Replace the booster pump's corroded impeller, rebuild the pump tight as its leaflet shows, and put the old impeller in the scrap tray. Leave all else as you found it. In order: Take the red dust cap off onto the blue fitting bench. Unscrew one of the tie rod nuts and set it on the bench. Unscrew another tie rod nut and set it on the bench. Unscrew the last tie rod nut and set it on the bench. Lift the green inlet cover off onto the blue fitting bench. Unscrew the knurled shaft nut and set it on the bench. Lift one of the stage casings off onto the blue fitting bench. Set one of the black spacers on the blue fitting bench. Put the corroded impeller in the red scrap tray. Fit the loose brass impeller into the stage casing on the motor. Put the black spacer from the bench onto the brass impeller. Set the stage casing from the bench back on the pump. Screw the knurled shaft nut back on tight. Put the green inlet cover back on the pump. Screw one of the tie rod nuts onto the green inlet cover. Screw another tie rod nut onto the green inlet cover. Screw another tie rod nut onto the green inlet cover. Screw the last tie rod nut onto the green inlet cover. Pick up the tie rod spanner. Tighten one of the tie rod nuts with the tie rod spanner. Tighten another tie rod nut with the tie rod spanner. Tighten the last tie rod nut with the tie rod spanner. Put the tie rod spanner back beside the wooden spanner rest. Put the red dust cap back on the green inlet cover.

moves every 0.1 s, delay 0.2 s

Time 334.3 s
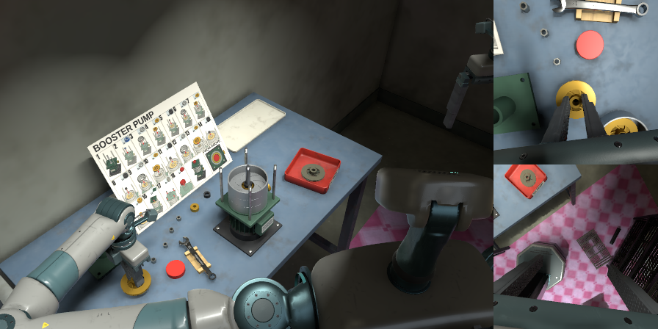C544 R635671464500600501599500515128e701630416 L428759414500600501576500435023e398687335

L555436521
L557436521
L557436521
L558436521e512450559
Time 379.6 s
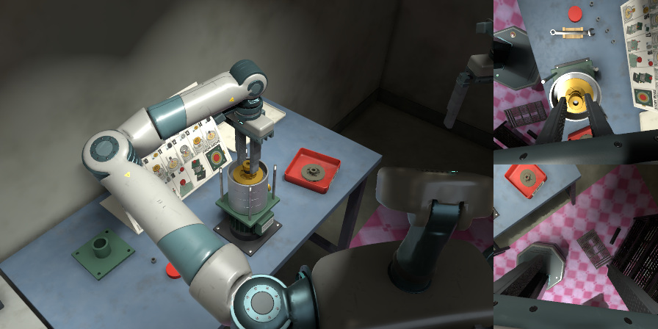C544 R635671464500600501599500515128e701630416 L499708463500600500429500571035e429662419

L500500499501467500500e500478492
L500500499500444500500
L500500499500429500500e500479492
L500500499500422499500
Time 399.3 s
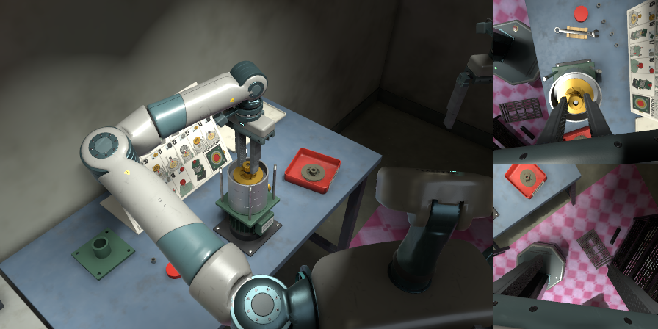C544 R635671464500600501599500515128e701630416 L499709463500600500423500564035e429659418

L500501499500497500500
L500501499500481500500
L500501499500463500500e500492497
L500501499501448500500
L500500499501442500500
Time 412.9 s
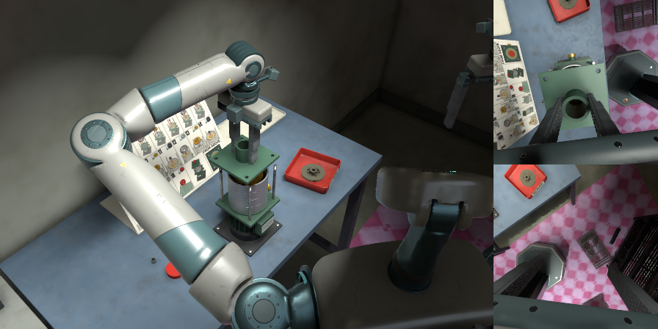C544 R635671464500600501599500515128e701630416 L499699462500600500576500435046e430646414

hold
hold
hold
L500497500
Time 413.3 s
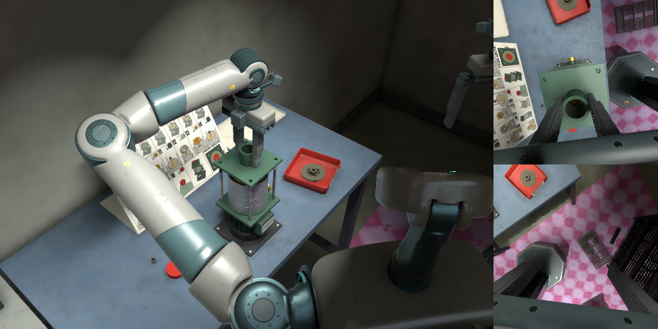C544 R635671464500600501599500515128e701630416 L499701463500600500576500435046e430647414

L500498501
L500503501
L500509501
L500514500
L500515499
L501514498
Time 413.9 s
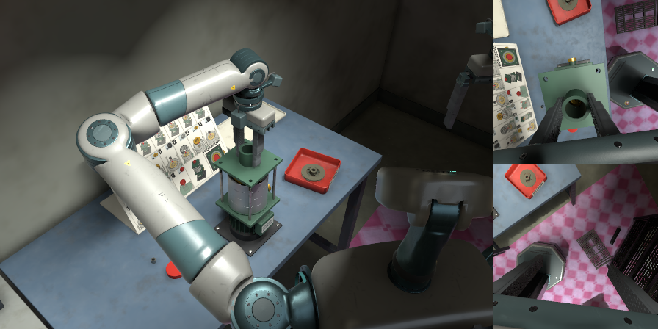C544 R635671464500600501599500515128e701630416 L499703463500600500576500435046e430649415

L501513499
L501509499
L500505499e500501500
L500503499e500499500
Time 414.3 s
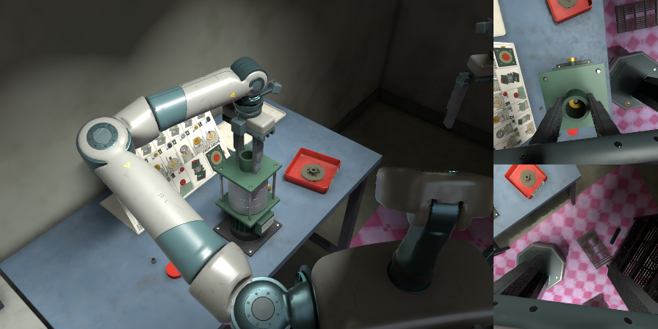C544 R635671464500600501599500515128e701630416 L499708463500600500576500435046e430651416

Le501498500
hold
hold
hold
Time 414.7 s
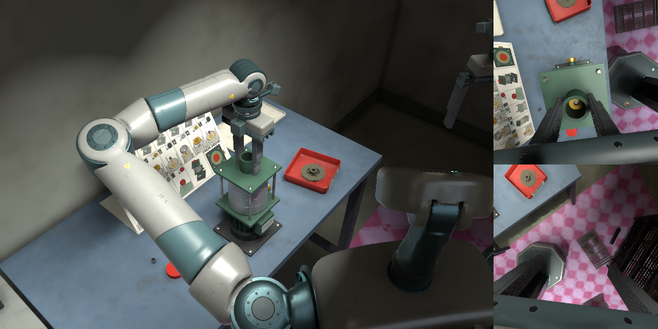C544 R635671464500600501599500515128e701630416 L499708463501600499576498435046e430651415

L500501500
L499499500
hold
L498499499
L499499498
L499499497
L501499497
L502499497
L503499499
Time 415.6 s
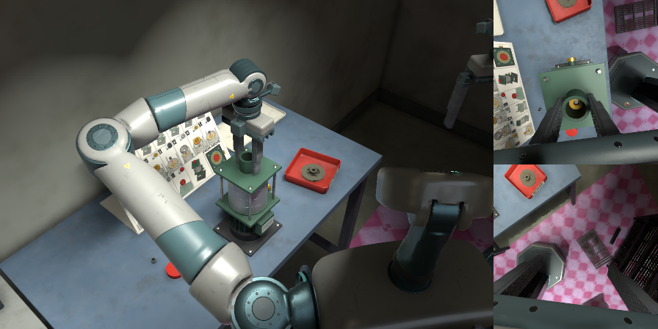C544 R635671464500600501599500515128e701630416 L499708463501600500576499435046e429651415

L503498500
L502498501
L501498501
L499498501
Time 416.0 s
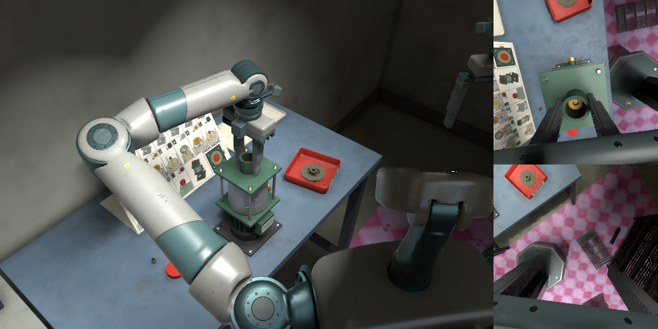C544 R635671464500600501599500515128e701630416 L499709463500600500576500435046e430651416

hold
L498498501
hold
hold
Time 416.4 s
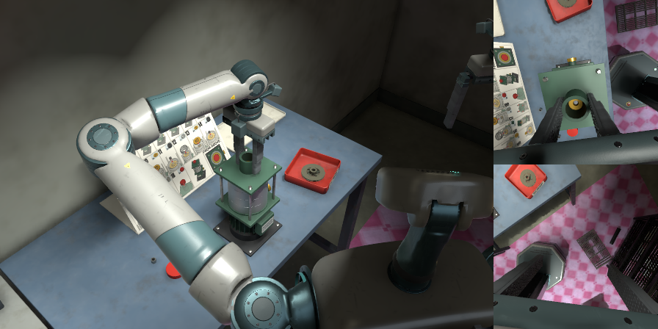C544 R635671464500600501599500515128e701630416 L499709463500600500576500435046e430651416

L500500500
L500501500
hold
hold
L500505499500499500518
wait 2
L500502499
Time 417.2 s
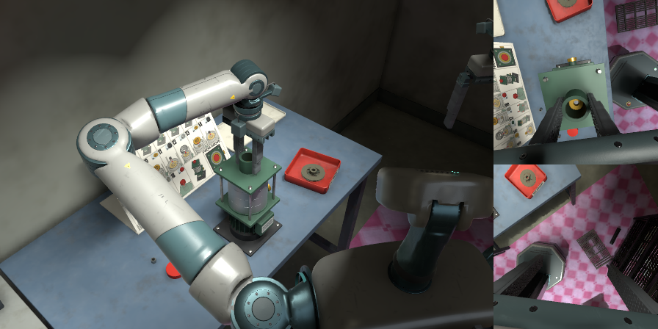C544 R635671464500600501599500515128e701630416 L499709464500600500576500435064e430651416

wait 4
L500501498
hold
hold
hold
L500489499
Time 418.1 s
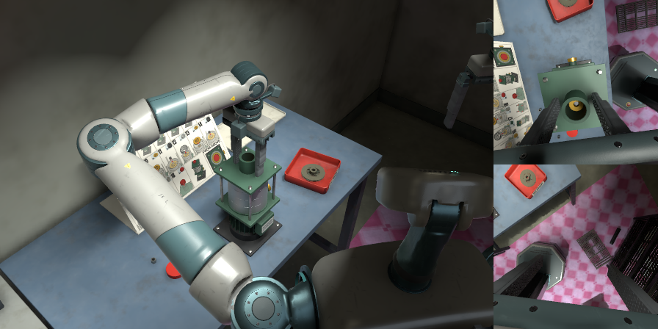C544 R635671464500600501599500515128e701630416 L499710463500600500576500435064e430652416

L500478499
L500468499501499500500
L497464499500495500500e505479494
L484463504500484500500
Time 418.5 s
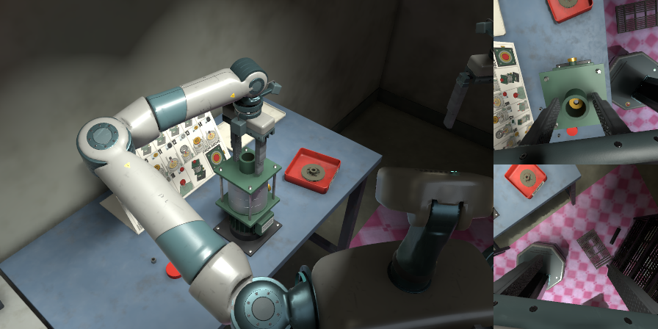C544 R635671464500600501599500515128e701630416 L499705463500600500576500435064e430649415

L468465510500472500500
L448476517500462500500
L433490520500457500495
L426511518500455500500
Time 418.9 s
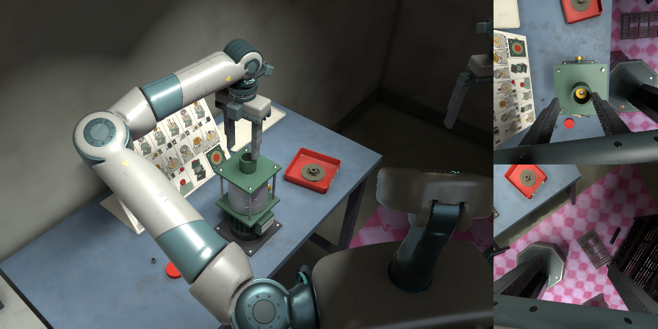C544 R635671464500600501599500515128e701630416 L492694466500600500589500454064e429644411

L426530513500455500491
L434550504500455501500e470526473
L443563496500455501491e470529472
L453572489501455501500e471531471
